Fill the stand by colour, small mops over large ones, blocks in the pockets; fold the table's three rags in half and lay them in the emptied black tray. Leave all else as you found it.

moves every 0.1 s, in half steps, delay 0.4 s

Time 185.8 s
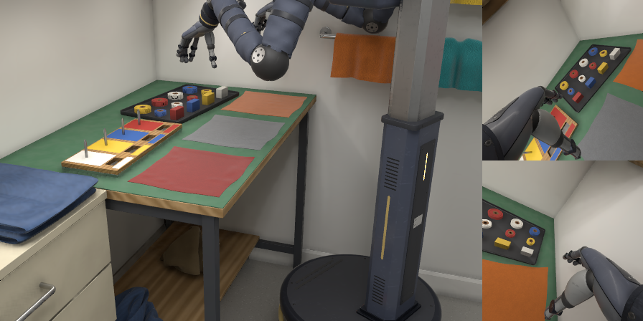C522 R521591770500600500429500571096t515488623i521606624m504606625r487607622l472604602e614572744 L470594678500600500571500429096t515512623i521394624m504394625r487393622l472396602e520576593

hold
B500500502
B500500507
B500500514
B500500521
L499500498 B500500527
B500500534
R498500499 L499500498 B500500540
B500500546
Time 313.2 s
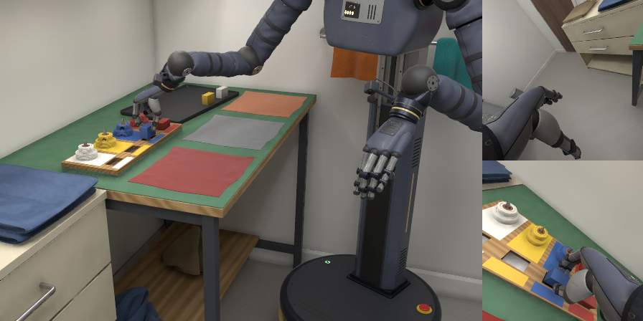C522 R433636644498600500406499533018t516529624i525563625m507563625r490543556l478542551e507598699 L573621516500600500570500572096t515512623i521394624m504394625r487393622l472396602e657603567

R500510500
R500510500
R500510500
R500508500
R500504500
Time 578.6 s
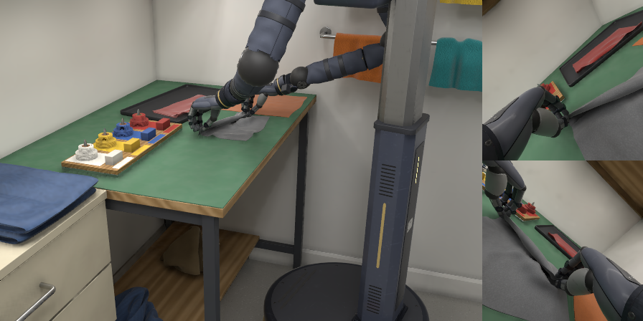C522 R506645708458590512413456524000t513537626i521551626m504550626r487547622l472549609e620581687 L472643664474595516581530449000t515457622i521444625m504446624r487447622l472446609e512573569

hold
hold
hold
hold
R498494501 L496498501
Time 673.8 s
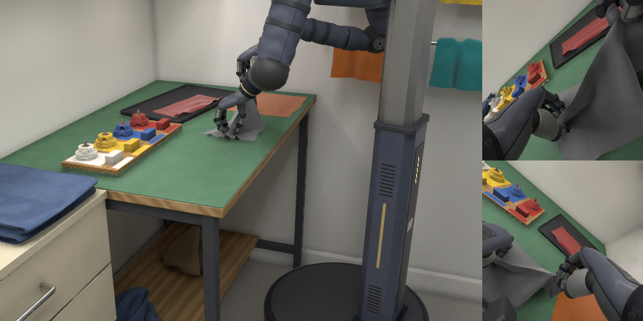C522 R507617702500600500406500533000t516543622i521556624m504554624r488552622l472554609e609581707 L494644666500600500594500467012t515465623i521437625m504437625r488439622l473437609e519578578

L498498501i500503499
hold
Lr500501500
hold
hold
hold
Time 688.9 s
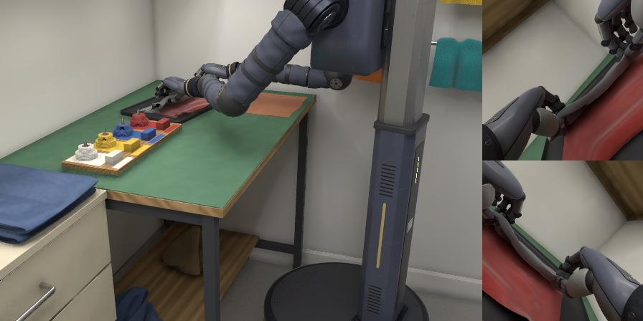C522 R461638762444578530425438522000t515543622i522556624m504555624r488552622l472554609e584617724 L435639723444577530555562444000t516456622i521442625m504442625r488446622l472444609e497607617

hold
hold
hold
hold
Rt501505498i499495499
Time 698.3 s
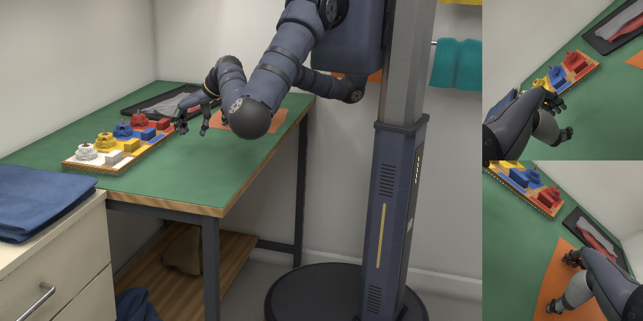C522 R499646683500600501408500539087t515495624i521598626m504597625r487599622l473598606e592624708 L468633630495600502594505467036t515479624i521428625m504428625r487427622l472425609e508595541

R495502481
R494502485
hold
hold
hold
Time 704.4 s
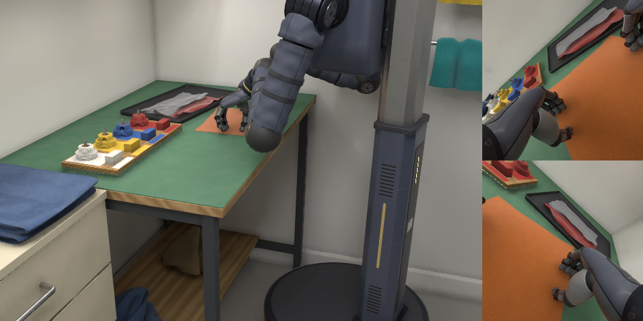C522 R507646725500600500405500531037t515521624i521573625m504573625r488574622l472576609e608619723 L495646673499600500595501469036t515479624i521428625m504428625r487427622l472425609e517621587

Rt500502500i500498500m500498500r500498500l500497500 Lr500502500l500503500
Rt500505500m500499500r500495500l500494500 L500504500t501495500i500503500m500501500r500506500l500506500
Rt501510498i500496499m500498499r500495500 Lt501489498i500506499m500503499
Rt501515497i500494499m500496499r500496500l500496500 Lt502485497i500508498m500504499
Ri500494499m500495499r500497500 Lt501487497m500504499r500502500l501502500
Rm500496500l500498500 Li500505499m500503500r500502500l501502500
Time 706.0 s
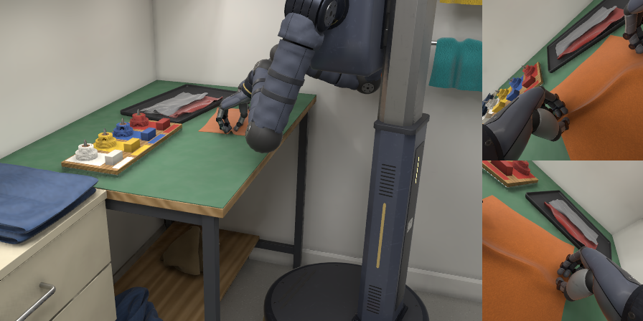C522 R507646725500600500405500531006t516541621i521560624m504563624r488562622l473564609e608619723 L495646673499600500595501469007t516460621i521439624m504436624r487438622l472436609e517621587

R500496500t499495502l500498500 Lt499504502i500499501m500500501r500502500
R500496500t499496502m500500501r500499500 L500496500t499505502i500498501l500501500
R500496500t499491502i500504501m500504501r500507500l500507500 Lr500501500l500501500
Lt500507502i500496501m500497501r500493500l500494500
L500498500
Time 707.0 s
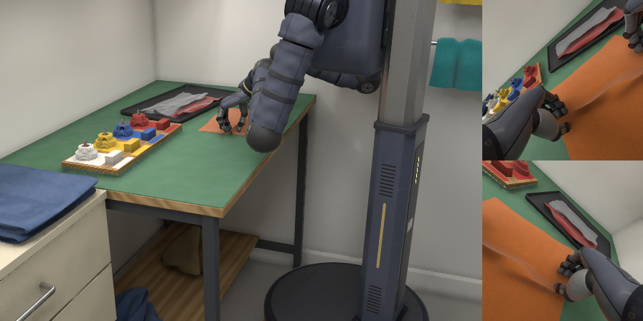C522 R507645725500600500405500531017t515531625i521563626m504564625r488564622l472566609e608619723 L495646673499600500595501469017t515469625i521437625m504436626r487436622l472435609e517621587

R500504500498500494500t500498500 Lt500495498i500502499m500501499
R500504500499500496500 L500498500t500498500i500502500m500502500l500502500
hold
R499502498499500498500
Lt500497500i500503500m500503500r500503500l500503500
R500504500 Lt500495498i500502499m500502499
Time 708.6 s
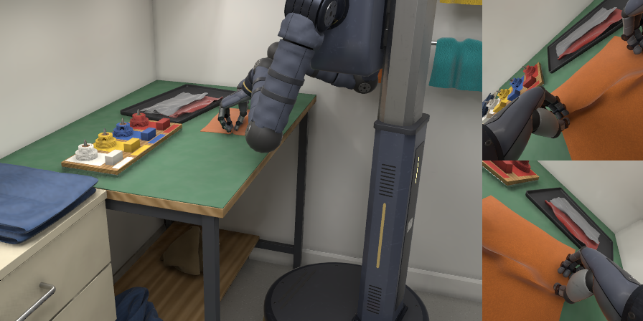C522 R507646725504600499405504532020t515529624i521565625m504564625r488565622l472567609e605619723 L495645673499600500595501469001t515461624i521445625m504445625r487447622l472445609e517621588

R497502503t500492501i500506501m500507501r500503500l500503500 L500500500t500492497m500503498
R497502503t500493501 Lt501486495i499509497m500505497
R496502501t500491501i500507501m500507501r500503500l501503500 Lt502481493i498512496m500506497
R496502501m500506501
R496504501t499491500i501508500m500507500r500503500l500503500 Lt502480493
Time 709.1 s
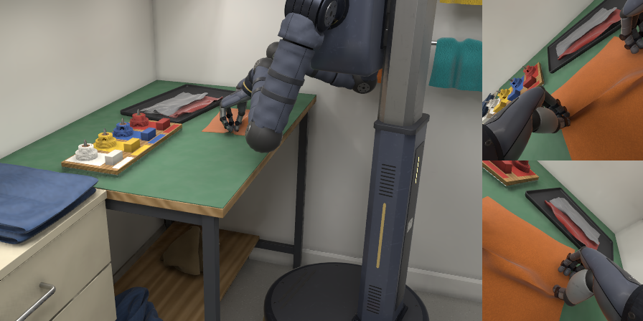C522 R506646725504600499405504532028t515525624i521568625m504568625r488569622l472571609e604619723 L495645673499600500595501469000t515461626i521447626m504449627r487452621l472451609e517621588

R496504501 Lm501505497
R496504501t499492500i501507500m500505501
Rt500497500i500503500m500503501r500498500l500498500
R498502501t500507499i500497500m500499500r500496500l500497500
R498500501500500500500t501513498i499493499m500498500
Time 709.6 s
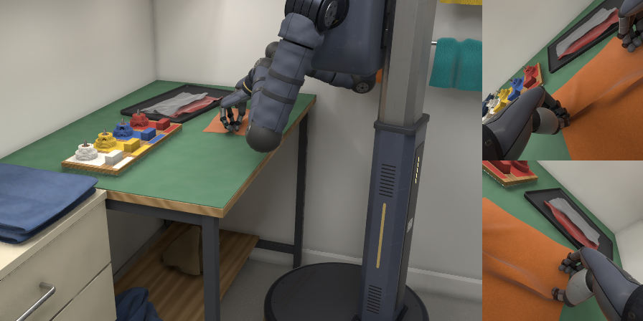C522 R505646726504600499405504532040t515520624i521574625m504575625r488573622l473575609e603619723 L495645673499600500595501469000t514461626i521449626m503450626r487453621l472451609e517621588

R500496500501500502500t501515498i499491499m500497500
R504492499501500504500t501511498m500497500l500499500
R506490498501500504500t499491502i500504501m500499501r500504500l500503500
R510492497501500504500
R510496497501500504500
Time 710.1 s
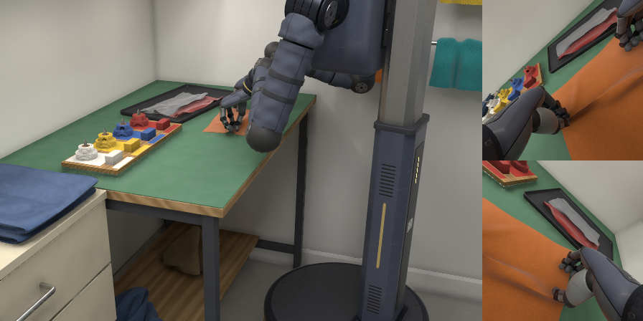C522 R505646726504600499405504532035t515524623i521573625m504575625r488571622l472573609e603619723 L495645673499600500595501469000t514461626i521449626m503450626r487453621l472451609e517621588

R510500497501500504500
R508502498t500498500
hold
hold
hold
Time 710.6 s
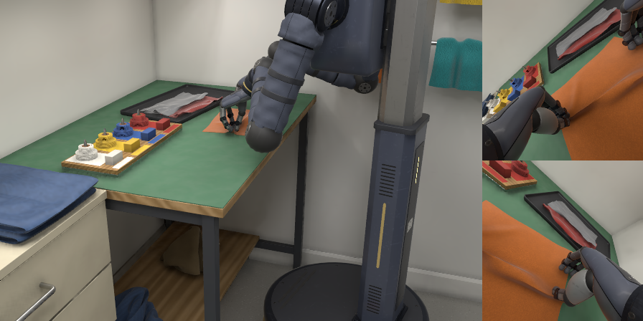C522 R506644726501600500405501532037t515522624i521573625m504573626r488574622l472576609e606619723 L495645673499600500595501469000t514461626i521449626m503450626r487453621l472451609e517621588

R500494500
R500490500
R500486500
R502482499t500498500i500502500m500502500r500502500l500502500
R508482498
R513486494t500496500i500503500m500504500r500503500l500504500
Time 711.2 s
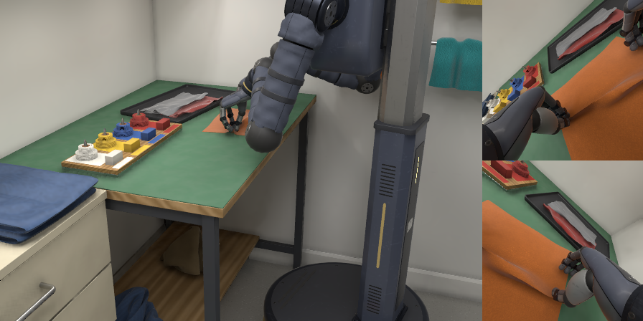C522 R507644725500600500405500532038t515520624i521574625m504573626r488574622l472576609e607619723 L495645673499600500595501469000t514461626i521449626m503450626r487453621l472451609e517621588

R519492493i500503500r500503500
R521496492
R521502492
R517508495
R510514497
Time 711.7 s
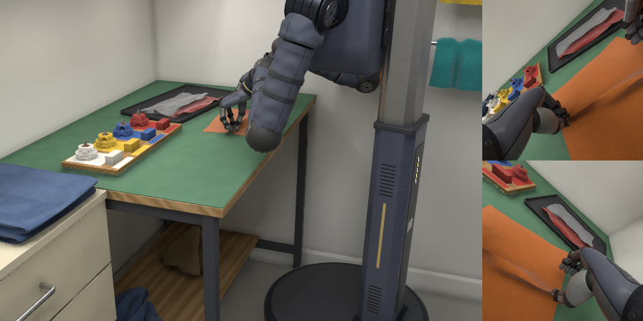C522 R509640725500600500405500532043t515518624i521576625m504576626r488576622l472578609e607619724 L495645673499600500595501469000t514461626i521449626m503450626r487453621l472451609e517621588

R504518499
R500518500
R498518501
R499516498
R499512498
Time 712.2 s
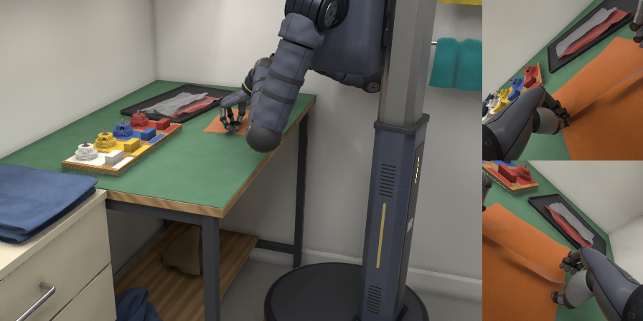C522 R513641723499600500405499532047t515516624i521578625m504578626r488578622l472580609e613619723 L495645673499600500595501469000t514461626i521449626m503450626r487453621l472451609e517621588

R500510500
R500508500t500497500i500502500m500503500r500502500l500503500
R502504499
R504504499t500497500i500503500m500504500r500503500l500503500
R504504499t501496500i500503500m500506500r500503500l501503500
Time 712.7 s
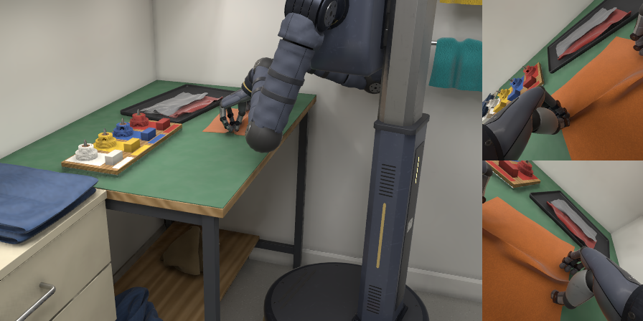C522 R513646723500600500405500532047t515516624i521578625m504578626r488579622l472580609e614619722 L495645673499600500595501469000t514461626i521449626m503450626r487453621l472451609e517621588

R504504499t501495500i500503500m500506500r500503500
R506504498t501492500i500504500m500507500r500504500l500503500
R506504498t500492500m500506500l500502500
R506502498t500490500i500504500m500508500r500504500l500503500
R506502498t500491500m500507500l500503500
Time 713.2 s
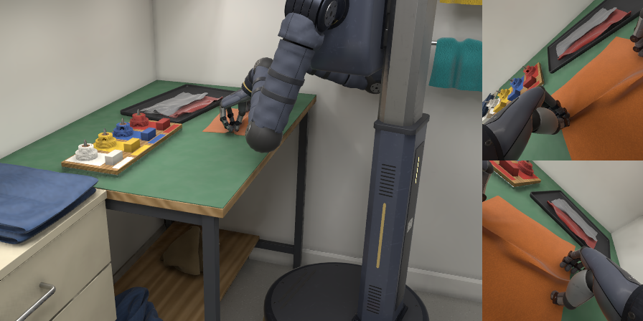C522 R514646723499600500405499532051t515514624i521581625m504580625r488582622l472584609e615619721 L495645673499600500595501469000t514461626i521449626m503450626r487453621l472451609e517621588

R506502498t500491499i500504500m500508500r500504500
R504502499t500492499i500505500m500509500r500505500l500504499
R504502499
R504502499t500499501i500504500m500508501r500504500l500505498
R504502499t500502501l500503499
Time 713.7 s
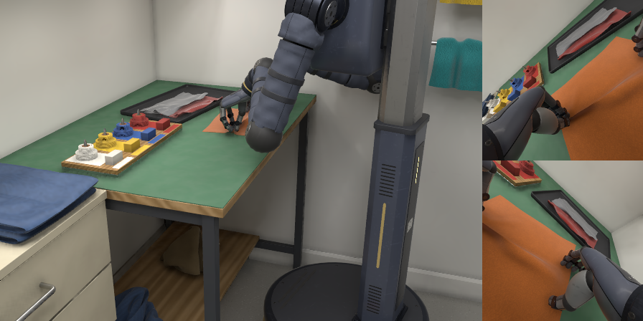C522 R515646723500600500405500532068t515504624i521587625m504589625r487587622l472590609e616619721 L495645673499600500595501469000t514461626i521449626m503450626r487453621l472451609e517621588

R504502499t500501501i500504500m500507501r500504500l500503499
R504502501l500502499
R504504501m500504500
R504504499
R502502499t500503500i500498500m500501500r500496500l500498501
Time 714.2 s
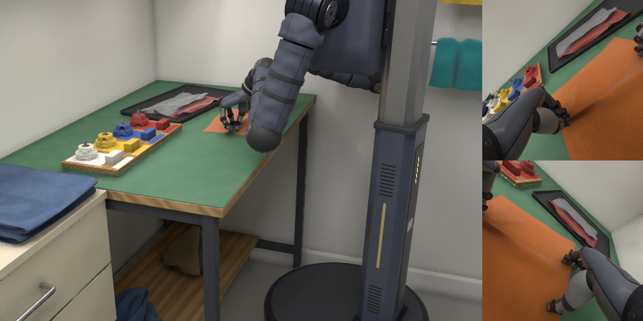C522 R516646722499600500405499532082t515498624i521593625m504597625r487593622l472595607e617619721 L495645673499600500595501469000t514461626i521449626m503450626r487453621l472451609e517621588

R500500500t500509501i500495501m500497500
R500496500t500514501i500492501m500495500
R500492500t500511500m500495500
R500488500t500508500i500496500m500496500r500498500l500499501
R498488501t500490499i500505499m500497500r500501500l500501499
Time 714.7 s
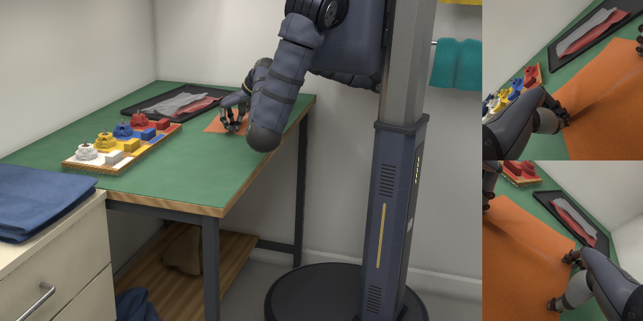C522 R517646722499600500405499532082t515500625i521594626m504600625r487594622l472594608e618618721 L495645673499600500595501469000t514461626i521449626m503450626r487453621l472451609e517621588

R494490502t500491499i500503499m500496500r500499500l500499500
R492492502m500496500
R494496502t500501500i500498500m500496500r500497500l500497502
R494498502t500501500i500499500m500499500r500496500
R494498502t500507500i500497500m500499500r500495500l500496501
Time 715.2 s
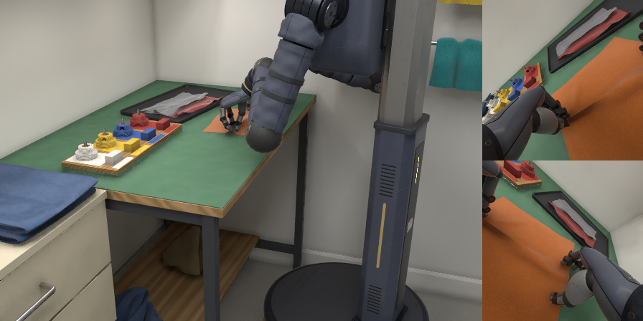C522 R517644722500600500405500532065t515511625i521588626m504594625r487591622l472592608e618618721 L495645673499600500595501469000t514461626i521449626m503450626r487453621l472451609e517621588

R494500502t500503500i500496500m500495500r500496500l500496500
R494500502t500503500i500496500r500496500l500495500
R494500502t500503500i500496500m500495500r500496500
R494500502i500496500m500495500r500495500l500496500
R494500502t500503500i500495500m500495500r500496500l500497500
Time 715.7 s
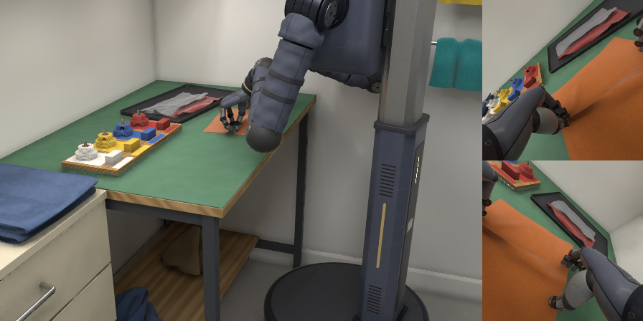C522 R516643722500600500405500532068t515506625i521589626m504590625r487587622l472589609e615618722 L495645673499600500595501469000t514461626i521449626m503450626r487453621l472451609e517621588

R494500502t500504500i500495500m500495500r500495500l500495500
R494502502i500495500m500495500r500496500
R494502502t500504500i500495500m500495500r500495500l500495500
R494502502t500504500i500495500m500495500r500496500
R496502501t500504500i500496500
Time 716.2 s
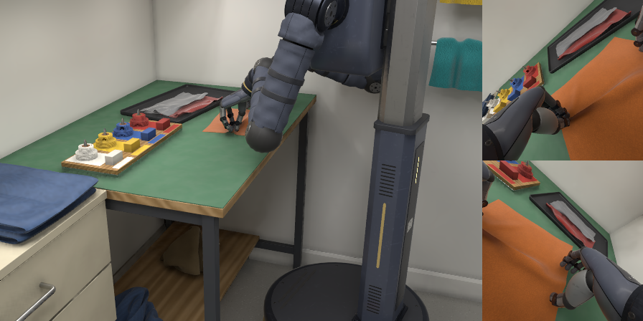C522 R514643723500600500405500532055t515511625i521582626m504582625r488581622l472582609e614619722 L495645673499600500595501469000t514461626i521449626m503450626r487453621l472451609e517621588

R498502501t500504500
Rt500504499i500497499m500499499
Rt500502500i500499500m500499500
hold
Rt500502500i500499500m500498500r500498500l500498500
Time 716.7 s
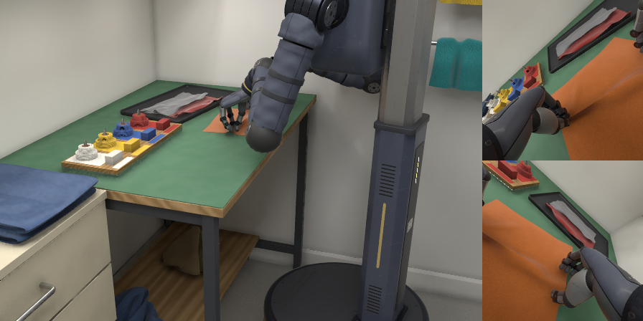C522 R513643724500600500405500532042t515517625i521574626m504574625r488574622l472576609e613619722 L495645673499600500595501469000t514461626i521449626m503450626r487453621l472451609e517621588

R496502501501500502500t500505500i500498500m500499500
R492504502t500501500i501500500
R492506502501500502500t500505499i500497500m500499500
R492508502t500499500i501500500
R496510501501500502500i499500500
R500508500i500501500
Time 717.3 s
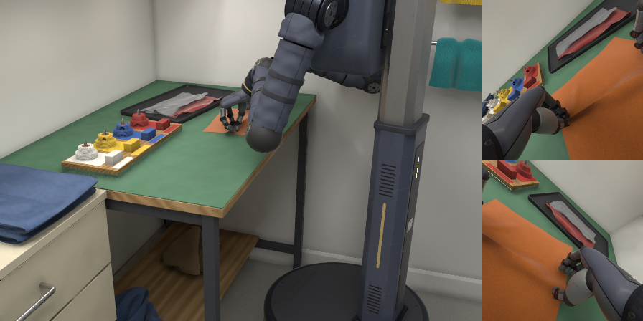C522 R512644724499600500405499532033t515524624i521571625m504572625r488572622l472574609e612619722 L495645673499600500595501469000t514461626i521449626m503450626r487453621l472451609e517621588

R502506499
R500504500
R500504500
Rr500497500l500497500
Rt500505499i500498500m500499500r500494500l500494500
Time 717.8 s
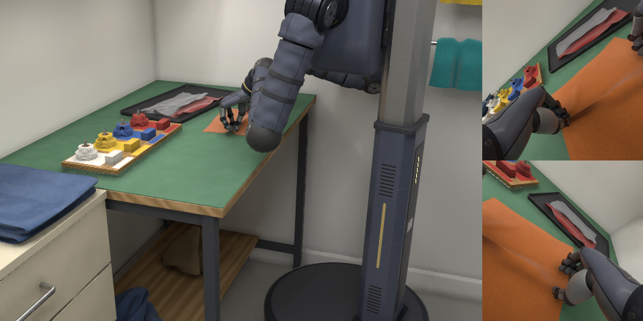C522 R511646724497600500405497532032t515523624i521571625m504571625r488572622l472574609e613619721 L495645673499600500595501469000t514461626i521449626m503450626r487453621l472451609e517621588

Rt500503500i500497500m500497500r500496500l500497500
R500504500i500499500m499500500r500497500l500497500
Rt501508499i500497500m500499500r500498500l500497500
Rt500501500i500499500r500497500
Rt501507499i500496500m500498500l501497500
Rt500501500i500499500m499500500l501499500
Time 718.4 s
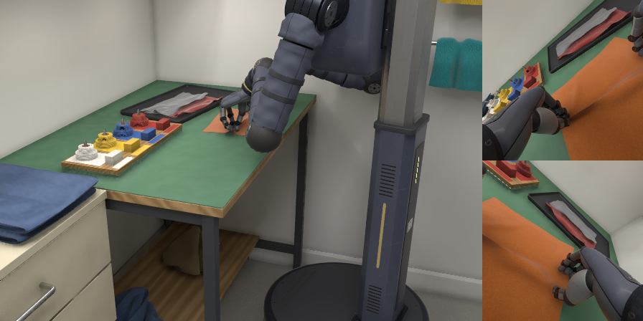C522 R511646724498600500405498532030t515524624i521569625m504569625r488567622l472570609e613619721 L495645673499600500595501469000t514461626i521449626m503450626r487453621l472451609e517621588

Rt500506499i500497499m500499500r500499500l500498500
Rt500501500i500499500l500499500
Rt500506499i500497500m500498500r500498500l500498500
Rt501511497i500495499m500497499
Rt501514496i500493498m500496499r500498500l500498500
Rt501511497r500498500
Ri500497499l500498500
Ri500498500m500498500r500498500
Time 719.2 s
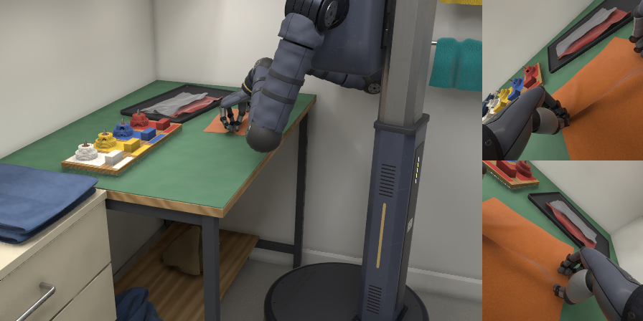C522 R511646724498600500405498532023t515528624i521564625m504568625r488563622l472565609e613619721 L495645673499600500595501469000t514461626i521449626m503450626r487453621l472451609e517621588

Ri500497500m500498500
Rt500502500m500498500r500498500l500499500
R500500500m500498500l500498500
R500498500t500500501r500498500
R500496500t500498501i500499500l500498500
Rt499496501r500498500
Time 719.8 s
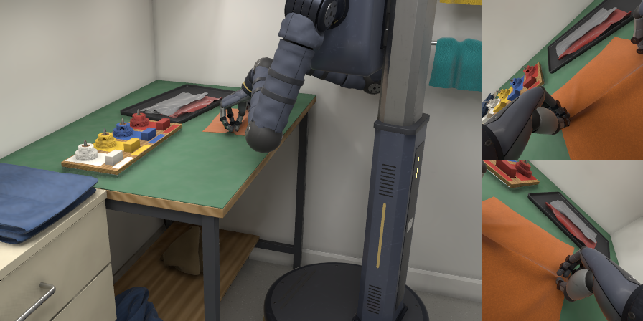C522 R511646724497600501405497532004t516541621i521557624m504563624r488559622l472561609e613619721 L495645673499600500595501469000t514461626i521449626m503450626r487453621l472451609e517621588

R500496500t499496502i500501501m500500501l500498500
Rt499496502
hold
Rm500499500r500498500l500499500
Rl500498500
Rl500499500
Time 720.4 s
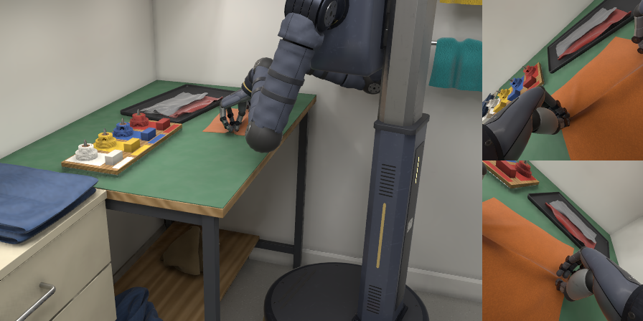C522 R511646724498600501405498532006t515537623i521557624m504561625r488557622l472559609e613619721 L495645673499600500595501469000t514461626i521449626m503450626r487453621l472451609e517621588

Rr500501500l500501500
R498500501499500498500i500501500r500504500l500504500
Rt501504499i500499500m500499500r500500499l501500500
Rt501509497i499496499m500498499
Rt501513496i499493498m500497499r500498500l500498500
R500498500499500498500m500497499r500499500
Rl500499500
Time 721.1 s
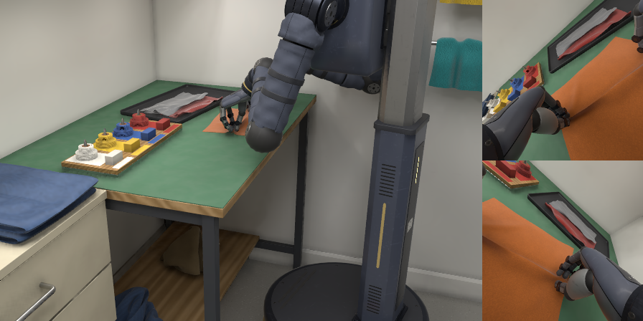C522 R511645724498600500405498532009t515535624i521558625m504561625r488557622l472559609e612619722 L495645673499600500595501469000t514461626i521449626m503450626r487453621l472451609e517621588

Rt501507497i500495498r500499500
Rm500499500l500499500
Rt501507497r500499500
hold
hold
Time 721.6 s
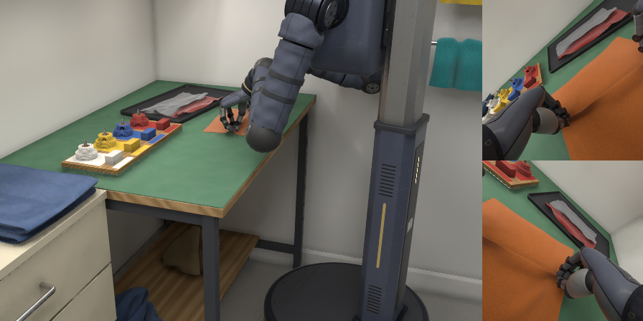C522 R511645724499600500405499532000t516543622i521556625m504557624r488555621l473556609e611619722 L495645673499600500595501469000t514461626i521449626m503450626r487453621l472451609e517621588

hold
R500494500 L500496500
R500490500 L500490500500502500500
R500484500 L500486500
R500482500 L500482500
R500480500 L501480502
R500480500 L501480502500502500500
R499480498500498500500 L500482500
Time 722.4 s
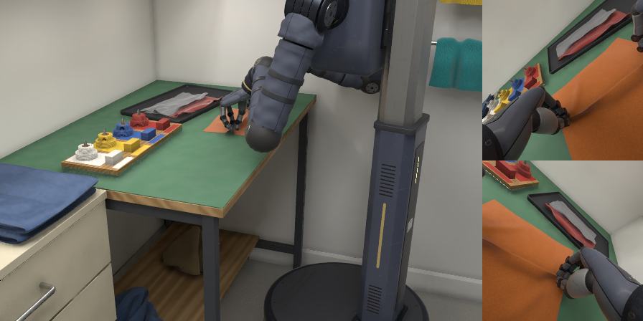C522 R511644724499600500405499532000t516543622i521556624m504557624r488554621l472556609e611619722 L495644673499600500595501468000t514461626i521449626m503450626r487453621l472451609e516621588

R499482498 L499482498
R500486500 L500486500
R502490499 L501490502
hold
Ri500494498
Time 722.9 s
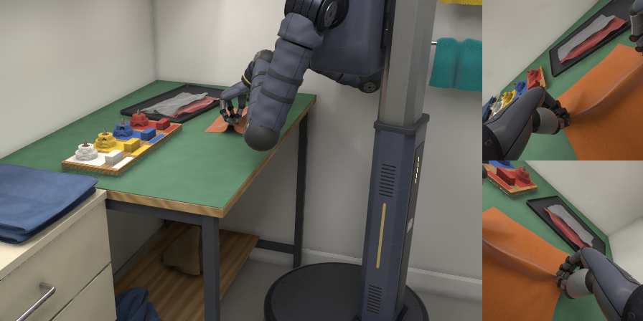C522 R511638724499600500405499531000t516543622i521556624m504557624r488554621l472556609e609619723 L495639673499600500594501467000t514461626i521449626m503450626r487453621l472451609e515621589

hold
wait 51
R500492500501500502500 L499492498501502502500
R499486498501500504500 L499486498502502506500
R501480498502500506500 L499480498502502508500
R501474498502500508500 L499474496502504508500e487496497
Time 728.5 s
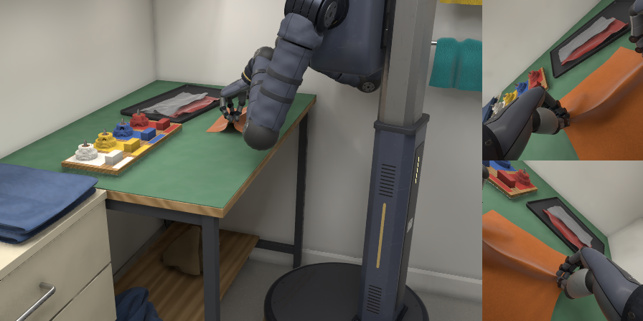C522 R511637724499600500405499531000t515543621i521556625m504557624r488554621l472556609e609619724 L495637673499600500594501467000t514461626i521449626m503450626r487453621l472451609e515621591

R502468499505500511500 L499468496505504509500e482494497
R502464499505500511500 L499464498505504511500
R501458498504500513500 L498458499506506513500
R500454500504502515500 L494454500506508513500
R500454500504502513500 L490452503506508513500
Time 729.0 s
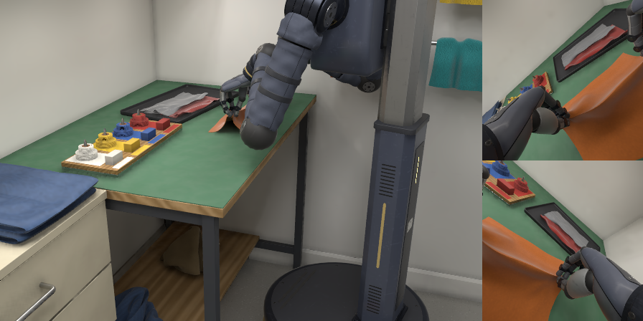C522 R511632724494600502405494531000t515543621i521556625m504557624r488554621l472556609e609618724 L495632673493600502593507465000t514461626i521449626m503450626r487453621l472451609e513620590

R499454502504502513500 L487454506506508515500
R495458505504504513500 L484460509504508513500
R493464506506504513500 L482466509504508513500
R491472507505504511500 L479470512505508511500
R488476508504504507500 L474476511504506507500e473486501
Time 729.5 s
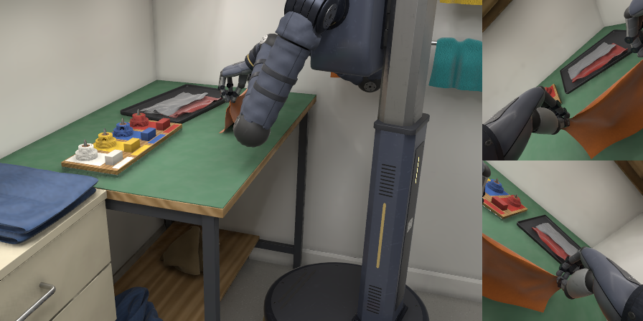C522 R511620724481598506407480531000t515543621i521556625m504557624r488554621l472556609e610618724 L493620673482598509589520460000t514461626i521449626m503450626r487453621l472451609e509618591

R482478509504506505500 L469478515502506508500
R476482511504506507500 L465480516502506508500
R473484514504504507500 L461482517502506508500
R469484515504504507500 L461484517502504508500
R469488515504506507500 L462488519502504508500
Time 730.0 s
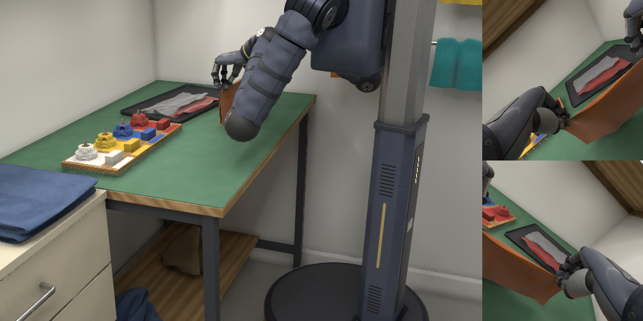C522 R507610726472595512411469534000t515543621i521556625m504557624r488554621l472556609e607619725 L486611677472595514583532454000t514461626i521449626m503450626r487453621l472451609e502615592

R470492513504506505500 L462492519502504508500
R472494512504504505500e481496505 L467496516502504506500
R476496511 L472496512503504503500
R484500509501502504500 L478498510
R489498505 L485500506501502502500
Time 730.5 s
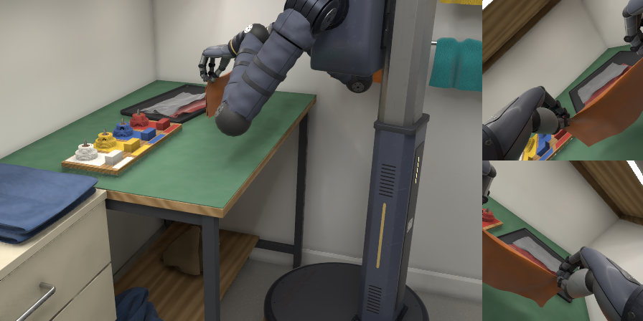C522 R500607730467593516415463537000t515543621i521556625m504557624r488554621l472556609e601619724 L476607682466593517579538451000t514461626i521449626m503450626r487453621l472451609e497612593

R494500502 L493500504
L498498501501500502500
R500500500
hold
hold
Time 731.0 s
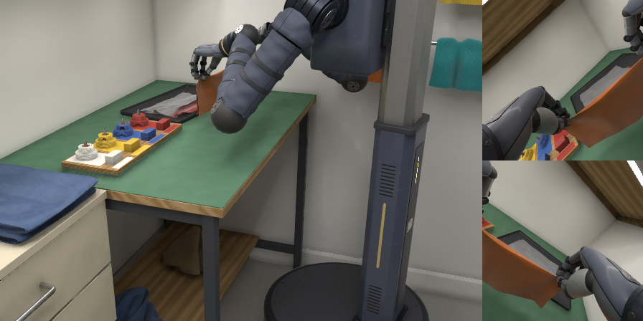C522 R494606732465592518417460538000t515543621i521556625m504557624r488554621l472556609e597619725 L470607685464592519577540450000t514461626i521449626m503450626r487453621l472451609e495610592

hold
hold
hold
hold
hold
